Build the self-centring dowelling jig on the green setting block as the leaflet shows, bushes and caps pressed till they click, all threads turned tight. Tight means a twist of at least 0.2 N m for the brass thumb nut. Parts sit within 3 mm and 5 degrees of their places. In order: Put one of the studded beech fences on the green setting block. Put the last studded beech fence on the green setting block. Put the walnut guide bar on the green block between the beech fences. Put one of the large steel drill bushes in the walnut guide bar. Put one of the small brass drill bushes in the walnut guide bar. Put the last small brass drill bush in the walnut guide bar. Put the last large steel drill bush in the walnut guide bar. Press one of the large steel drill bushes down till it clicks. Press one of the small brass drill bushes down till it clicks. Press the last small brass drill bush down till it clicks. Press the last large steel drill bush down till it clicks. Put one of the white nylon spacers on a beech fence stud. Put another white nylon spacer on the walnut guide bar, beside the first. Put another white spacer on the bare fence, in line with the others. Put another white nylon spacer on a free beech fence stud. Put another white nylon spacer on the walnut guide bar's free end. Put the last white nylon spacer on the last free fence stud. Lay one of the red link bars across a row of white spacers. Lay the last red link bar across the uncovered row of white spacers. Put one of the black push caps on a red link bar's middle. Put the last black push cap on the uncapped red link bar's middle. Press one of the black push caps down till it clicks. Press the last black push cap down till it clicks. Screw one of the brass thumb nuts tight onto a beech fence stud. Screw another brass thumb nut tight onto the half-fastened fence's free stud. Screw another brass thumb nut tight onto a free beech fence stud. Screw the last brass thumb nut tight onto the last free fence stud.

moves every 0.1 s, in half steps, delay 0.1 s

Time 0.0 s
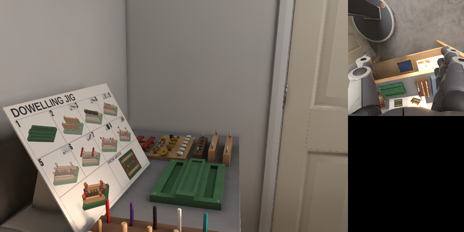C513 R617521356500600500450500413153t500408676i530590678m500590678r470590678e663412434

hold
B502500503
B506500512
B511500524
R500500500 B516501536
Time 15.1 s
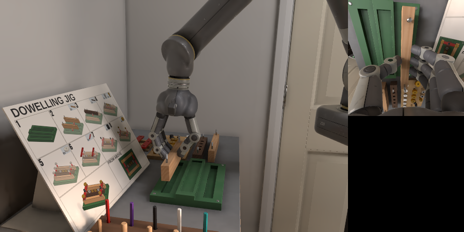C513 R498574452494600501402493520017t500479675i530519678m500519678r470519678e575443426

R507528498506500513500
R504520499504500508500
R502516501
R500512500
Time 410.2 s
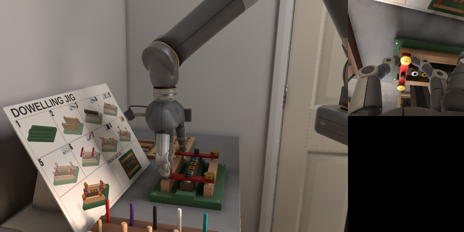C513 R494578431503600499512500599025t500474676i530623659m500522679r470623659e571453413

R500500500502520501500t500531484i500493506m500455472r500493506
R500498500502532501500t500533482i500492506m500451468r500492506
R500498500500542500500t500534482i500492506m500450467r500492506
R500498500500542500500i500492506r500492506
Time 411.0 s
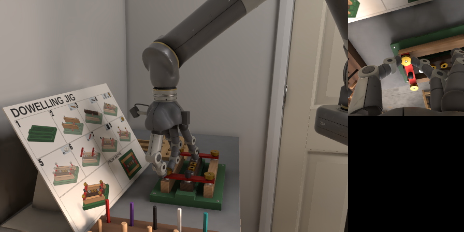C513 R494578431503600499550499586019t500478674i530607670m500520677r470606671e572455408

Rr500493503
hold
Ri500495502r500494503
hold
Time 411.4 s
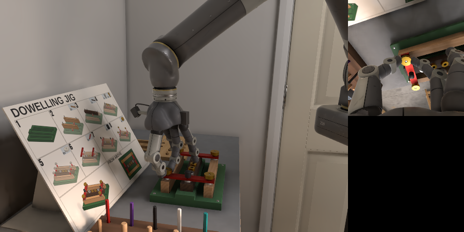C513 R494578431503600500553499585019t500478674i530599674m500520677r470599674e572456407

hold
R503496499
hold
hold
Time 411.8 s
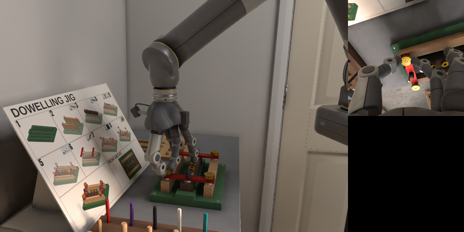C513 R494578431503600500553499585019t500478674i530595676m500520677r470596676e572455407

hold
Rt500518493m500471487
Rt500499500m500499500
Rt500498500m500501500
Rt500498500m500502500
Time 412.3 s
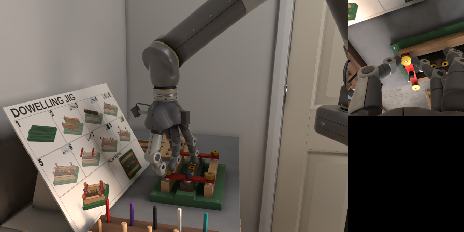C513 R494578431503600499553499585023t500476675i530595676m500522678r470595676e572455407

R500498500t500498499m500502499
hold
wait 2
R500494500
R500482500
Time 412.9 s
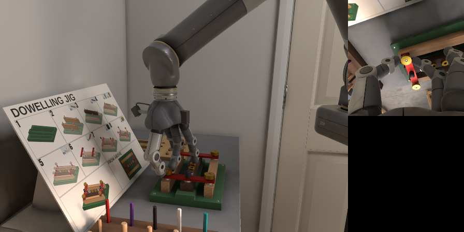C513 R494577430503600499554499584027t500474674i530595676m500524677r470595676e572455407

R502464501500498500500t500499501i500510495m500501501r500510495
R503446503500494500500t500498501i500519489m500502501r500517491
R505430504500490500500t500498502i500520488m500502501r500519489
R511418506500484500500t500498501i500518488m500502500r500515490
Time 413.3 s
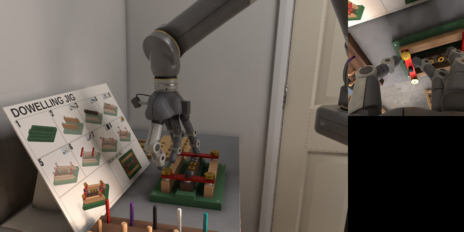C513 R494570431503600499552499585029t500473675i530604672m500525678r470604672e575452409

R518420509500482500500i500511492r500510492
R525430513500482500500i500508494m500501500r500507494
R529444519502484501500i500504496r500507494
R538458524502484501500i500503497
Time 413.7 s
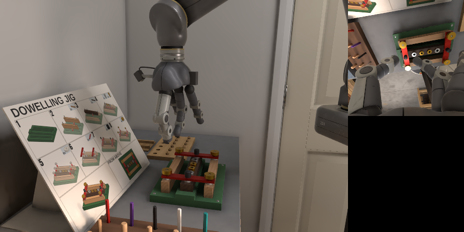C513 R498553433502600500541500591033t500471675i530622660m500527678r470619662e584442414

R548472526500484500500
R555484530500484500500e547466529
R561494537500484500500e550468533
R569498539500486500500
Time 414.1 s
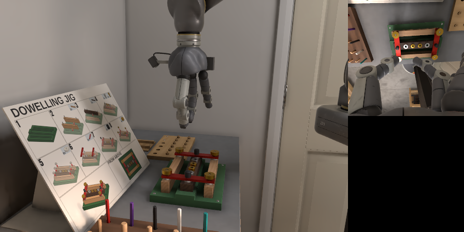C513 R508546439500600500529500596033t500471675i530624657m500527678r470625657e595433421

R562500535500488500500
R543500524500492500500
R521500512
R507500505
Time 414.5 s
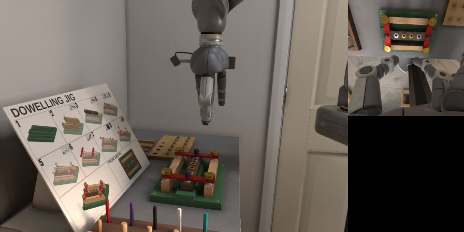C513 R521546446499600500521501598033t500471675i530624657m500527678r470625657e605427430

hold
R500500500
hold
hold
hold
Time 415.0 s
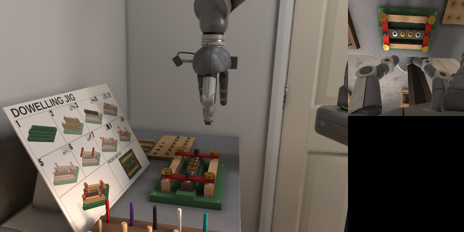C513 R522546446500600500521500598033t500471675i530624657m500527678r470625657e606426431

hold
hold
hold
hold
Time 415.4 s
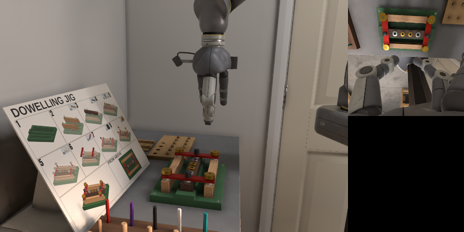C513 R522546446500600500521500598033t500471675i530624657m500527678r470625657e606426431

hold
hold
hold
hold
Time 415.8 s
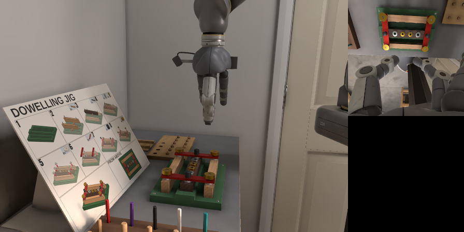C513 R522546446500600500521500598033t500471675i530624657m500527678r470625657e606426431

done
